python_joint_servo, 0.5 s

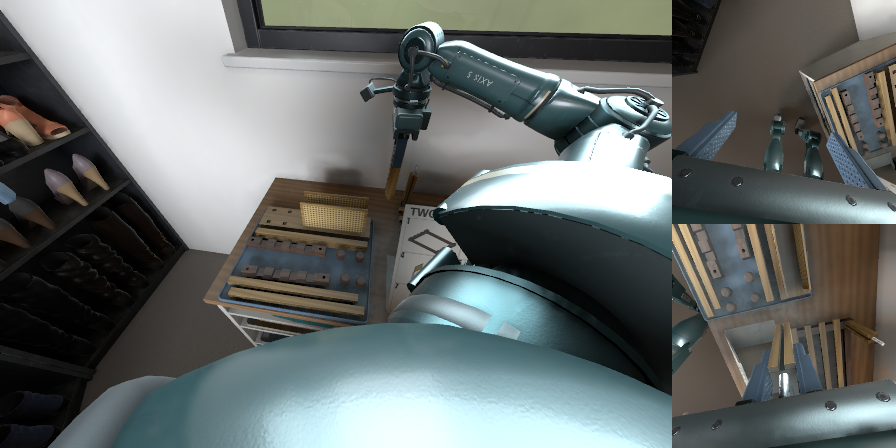R joints 87 92 -72 108 -86 104 -23, 346 -476 330, 0 -1 -100, 63 -78 0, 24. L joints 121 28 -107 73 117 -97 42, 528 170 435, 0 0 -100, 0 -100 0, 110. Torso joints 423. Base. Head -42 47. Camera 90 -52 611, 51 -46 -73, -67 -74 0
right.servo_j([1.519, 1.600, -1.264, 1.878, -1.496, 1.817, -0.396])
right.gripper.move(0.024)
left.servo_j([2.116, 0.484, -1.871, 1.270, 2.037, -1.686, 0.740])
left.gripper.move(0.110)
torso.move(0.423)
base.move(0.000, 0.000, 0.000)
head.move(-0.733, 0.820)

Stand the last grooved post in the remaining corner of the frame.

right.servo_j([1.520, 1.595, -1.263, 1.878, -1.496, 1.819, -0.392])
right.gripper.move(0.000)
left.servo_j([2.114, 0.485, -1.872, 1.266, 2.036, -1.685, 0.735])
base.move(-0.076, -0.063, -0.021)
